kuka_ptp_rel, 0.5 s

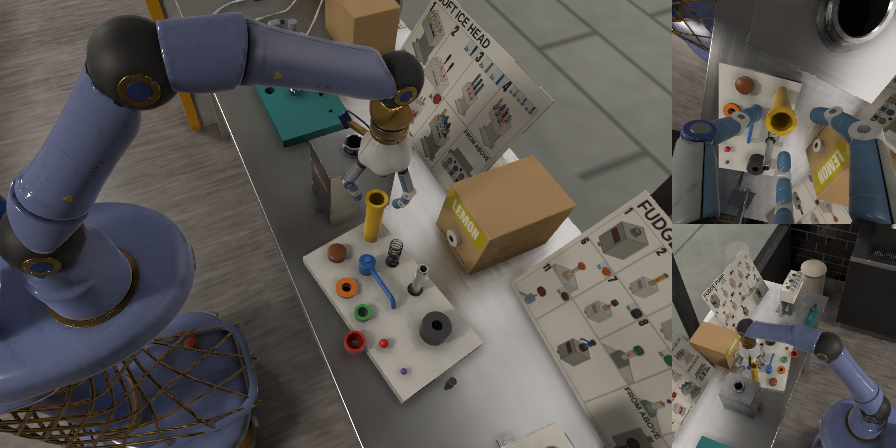R joints 2 35 -1 77 1 67 -1, 597 -26 188, 0 0 -100, 100 -4 0, 67, tips 0 -41 147, 36 21 147, -36 21 147. Torso joints 585. Camera 343 -461 847, 19 50 -84, 94 -34 1

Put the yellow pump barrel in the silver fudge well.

PTP_REL {A1 -0.01, A2 0.95, A3 -0.21, A4 3.08, A5 -0.33, A6 -4.28, A7 -0.06}
GRIP(67.0)
